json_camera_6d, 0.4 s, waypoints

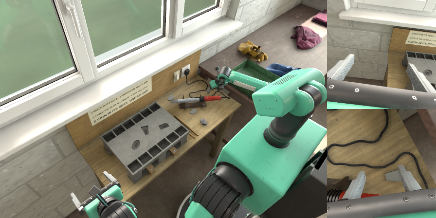R 347 -127 1556, -13 41 90, 93 -27 26, 68. L -245 259 753, -64 -23 74, 74 -45 50, 110. Base. Camera 1155, 3 -65 -76
{"right": {"position": [0.347, -0.127, 1.556], "rotation": [-0.346, -0.871, 0.348, 0.929, -0.266, 0.258], "gripper": 0.068}, "left": {"position": [-0.245, 0.259, 0.753], "rotation": [-0.215, -0.866, -0.452, 0.742, -0.446, 0.501], "gripper": 0.110}, "base": [0.000, 0.000, 0.000]}

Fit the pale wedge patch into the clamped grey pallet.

{"right": {"position": [0.382, -0.095, 1.584], "rotation": [-0.332, -0.828, 0.452, 0.939, -0.242, 0.246], "gripper": 0.068}, "left": {"position": [-0.245, 0.259, 0.753], "rotation": [-0.216, -0.866, -0.452, 0.741, -0.446, 0.501], "gripper": 0.110}, "base": [0.000, 0.000, 0.000]}
